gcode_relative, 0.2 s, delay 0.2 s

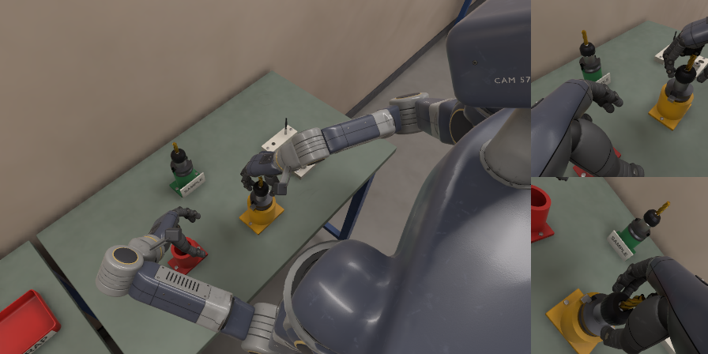R 440 -19 146, -1 0 -100, 94 35 -1, 46, tips 15 17 125, 23 78 126, 6 77 125, -10 41 60, -22 40 54. L 443 194 182, -28 -50 -82, -87 50 -1, 81, tips 15 1 124, 23 -95 126, 6 -94 126, -10 -41 66, -22 -39 59. Base. Camera 56 350 962, 40 -40 -82, -72 -69 -1

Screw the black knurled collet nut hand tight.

T1 G91 G1 X-0.1 Y-0.2 Z-0.3 A0.0 B-0.1 C17.6 S45.9
T1 M100 (ring) 0.0 0.3 1.1
T1 M100 (little) -0.2 -0.1 1.1
T2 G91 G1 X0.0 Y0.0 Z0.0 A0.0 B0.0 C0.0 S80.6
